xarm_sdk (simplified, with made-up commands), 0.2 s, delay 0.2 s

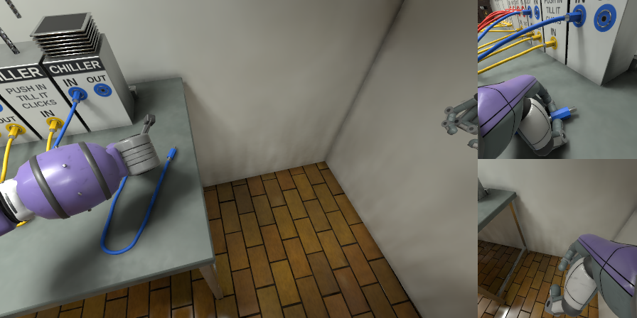R 425 -403 191, -26 42 -87, 96 17 -20, 16, tips 17 25 107, 17 68 108, 6 43 74, -10 40 66. L 549 292 -3, 53 -5 -85, -9 -100 0, 1, tips 19 -36 106, 18 -60 107, 6 -44 69, -10 -41 62. Base. Head 0 52. Camera 143 0 500, 62 0 -79, 0 -100 0
right.set_servo_cartesian([425.0, -402.8, 191.2, -166.9, -26.4, 94.3])
right.set_gripper_position(137)
right.move_thumb(17.4, 25.5, 106.5)
right.move_index(17.1, 68.5, 107.7)
right.move_middle(6.3, 43.5, 74.2)
right.move_ring(-10.0, 40.1, 65.9)
left.set_servo_cartesian([548.6, 291.6, -3.3, 179.7, -31.9, -4.7])
left.set_gripper_position(10)
left.move_thumb(18.5, -35.9, 105.6)
left.move_index(18.4, -60.5, 106.9)
left.move_middle(6.3, -43.6, 69.3)
left.move_ring(-10.0, -40.7, 61.8)
base.move(0.0, 0.0, 0.0)
head.move(0.0, 51.9)

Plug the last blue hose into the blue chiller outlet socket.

right.set_servo_cartesian([425.1, -402.9, 191.1, -166.9, -26.4, 94.3])
right.set_gripper_position(136)
right.move_thumb(17.5, 25.6, 106.5)
right.move_index(16.9, 68.7, 107.7)
right.move_middle(6.3, 43.9, 73.7)
right.move_ring(-10.0, 40.0, 65.9)
left.set_servo_cartesian([548.5, 291.5, 0.6, 179.7, -32.1, -4.7])
left.set_gripper_position(5)
left.move_thumb(21.6, -61.0, 88.5)
left.move_index(23.2, -37.0, 90.3)
left.move_middle(6.3, -43.6, 64.3)
left.move_ring(-10.0, -41.3, 57.7)
base.move(0.1, 0.0, 0.0)
head.move(0.1, 51.9)
